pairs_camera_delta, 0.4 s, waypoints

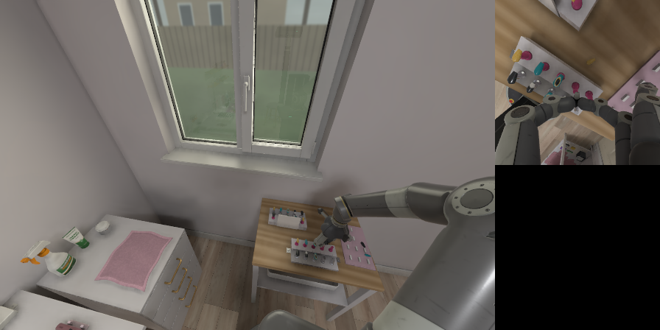R 386 377 806, 2 78 62, 93 -23 27, 4, tips 0 -16 158, 30 112 167, 0 11 161, -30 114 165. Base. Camera 890, 0 -79 -62

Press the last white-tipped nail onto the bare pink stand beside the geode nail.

position x=-2 y=+24 z=+18 rotation rx=+0.0 ry=-1.0 rz=-0.8 grip=-4 thumb thumb_x=+0 thumb_y=+4 thumb_z=-2 index index_x=+0 index_y=+7 index_z=-5 middle middle_x=+0 middle_y=-6 middle_z=-3 ring ring_x=+0 ring_y=+1 ring_z=+0 | base forward=+0 left=+0 turn_left=+0.0
